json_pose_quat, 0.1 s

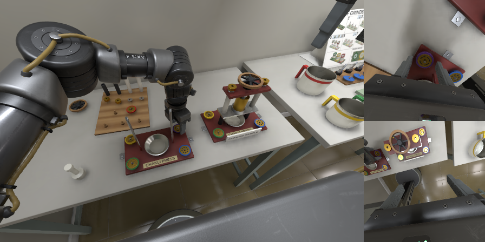R 358 -428 409, 0 0 -100, 0 -100 0, 110. L 487 -92 45, 0 0 -100, -94 -34 0, 59. Base. Camera 124 -19 536, 61 -15 -78, -24 -97 0
{"right": {"position": [0.358, -0.428, 0.409], "rotation": [0.000, -1.000, 0.000, 0.000], "gripper": 0.110}, "left": {"position": [0.487, -0.092, 0.045], "rotation": [0.001, -0.819, 0.573, 0.001], "gripper": 0.059}, "base": [0.000, 0.000, 0.000]}

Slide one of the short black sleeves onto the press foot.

{"left": {"position": [0.508, -0.087, 0.081], "rotation": [-0.012, -0.824, 0.566, -0.013]}}
